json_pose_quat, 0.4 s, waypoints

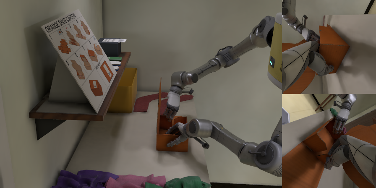R 538 -265 54, 35 -2 -94, 6 100 0, 0, tips 18 40 121, 20 53 123, 7 49 68, -11 47 60. L 545 -52 41, 67 -18 -73, 14 98 -11, 16, tips 16 -35 133, 24 -69 134, 6 -66 134, -11 -64 131. Base. Camera 673 1338 803, 0 -94 -35, -100 -1 1
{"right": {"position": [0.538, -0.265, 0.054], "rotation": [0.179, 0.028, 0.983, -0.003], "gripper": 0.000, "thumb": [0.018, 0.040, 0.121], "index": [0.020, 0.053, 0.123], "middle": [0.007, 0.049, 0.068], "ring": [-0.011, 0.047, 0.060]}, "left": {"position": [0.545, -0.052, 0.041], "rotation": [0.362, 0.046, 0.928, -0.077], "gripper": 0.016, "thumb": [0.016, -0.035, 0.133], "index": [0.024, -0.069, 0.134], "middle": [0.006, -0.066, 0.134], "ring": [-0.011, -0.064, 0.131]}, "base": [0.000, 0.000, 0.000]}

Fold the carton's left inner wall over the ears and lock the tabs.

{"right": {"position": [0.538, -0.265, 0.051], "rotation": [0.176, 0.027, 0.984, -0.003], "thumb": [0.017, 0.057, 0.114], "index": [0.024, 0.036, 0.111], "middle": [0.007, 0.048, 0.068]}, "left": {"position": [0.549, -0.049, 0.016], "rotation": [0.354, 0.045, 0.932, -0.070], "gripper": 0.003, "thumb": [0.018, -0.056, 0.126], "index": [0.024, -0.059, 0.132], "middle": [0.006, -0.060, 0.132], "ring": [-0.011, -0.061, 0.130]}}
